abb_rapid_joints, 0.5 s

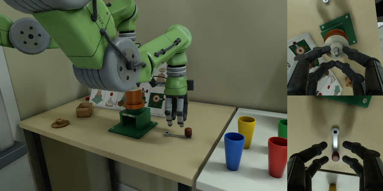R joints 7 -36 60 76 137 124 125, 390 -237 864, 0 0 -100, 100 8 0, 31, tips 18 -24 146, 18 24 147, -18 24 147, -18 -23 146. L joints -35 -11 71 49 53 -139 57, 435 -50 967, 0 0 -100, -85 52 0, 23, tips 18 22 146, 18 -17 146, -18 -6 146, -18 6 146. Torso joints 789. Base. Camera -251 -428 1160, 86 41 -30, 42 -91 -6
T_ROB_R: MoveAbsJ [7.2,-35.7,59.7,75.9,136.9,123.7,125.0], vmax, fine, tool0;
T_ROB_R: g_MoveTo 31.3;
T_ROB_R: Set_thumb [18.4,-23.5,146.5];
T_ROB_R: Set_index [18.4,23.8,146.7];
T_ROB_R: Set_middle [-18.4,23.8,146.6];
T_ROB_R: Set_ring [-18.4,-23.4,146.3];
T_ROB_L: MoveAbsJ [-34.9,-11.3,70.9,49.0,53.4,-139.1,56.7], vmax, fine, tool0;
T_ROB_L: g_MoveTo 23.1;
T_ROB_L: Set_thumb [18.4,22.1,146.1];
T_ROB_L: Set_index [18.4,-16.9,146.5];
T_ROB_L: Set_middle [-18.4,-6.0,146.1];
T_ROB_L: Set_ring [-18.4,6.1,145.9];
Set_torso [788.8];
Set_base [0.0,0.0,0.0];

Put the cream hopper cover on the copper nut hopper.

T_ROB_R: MoveAbsJ [4.5,-35.1,57.8,76.3,137.9,122.2,128.6], vmax, fine, tool0;
T_ROB_R: g_MoveTo 31.7;
T_ROB_R: Set_thumb [18.4,-24.1,146.6];
T_ROB_R: Set_index [18.4,24.2,146.8];
T_ROB_R: Set_middle [-18.4,23.7,146.7];
T_ROB_R: Set_ring [-18.4,-23.7,146.4];
T_ROB_L: MoveAbsJ [-34.8,-11.5,73.8,47.5,55.1,-141.4,58.4], vmax, fine, tool0;
T_ROB_L: g_MoveTo 39.0;
T_ROB_L: Set_thumb [18.4,31.6,146.2];
T_ROB_L: Set_index [18.4,-27.8,146.7];
T_ROB_L: Set_middle [-18.4,-20.1,146.3];
T_ROB_L: Set_ring [-18.4,20.5,146.1];
Set_base [0.1,0.1,0.0];
